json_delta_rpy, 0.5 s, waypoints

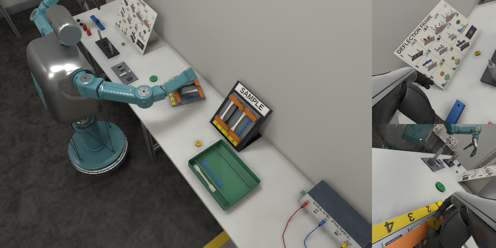R 549 -368 30, -1 -2 -100, -14 99 -1, 11, tips 17 29 106, 18 64 107, 7 45 63. L 428 504 172, 0 0 -100, -94 33 0, 96, tips 15 12 123, 21 -106 124, 4 -106 125. Base. Camera -34 -1287 1281, 32 45 -83, 81 -59 0

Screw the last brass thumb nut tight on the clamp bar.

{"right": {"position": {"x": -0.4, "y": -2.3, "z": -0.7}, "rotation": {"roll": 0.3, "pitch": -0.3, "yaw": -58.9}, "grip": 0.00, "thumb": {"thumb_x": 0.2, "thumb_y": 3.9, "thumb_z": -1.9}, "index": {"index_x": 1.1, "index_y": -6.6, "index_z": -2.6}, "middle": {"middle_x": 0.0, "middle_y": -0.1, "middle_z": -0.2}}, "left": {"position": {"x": 0.1, "y": -0.4, "z": 0.2}, "rotation": {"roll": 0.1, "pitch": 0.0, "yaw": 0.0}}, "base": {"forward": 0.0, "left": -0.1, "turn_left": 0.0}}
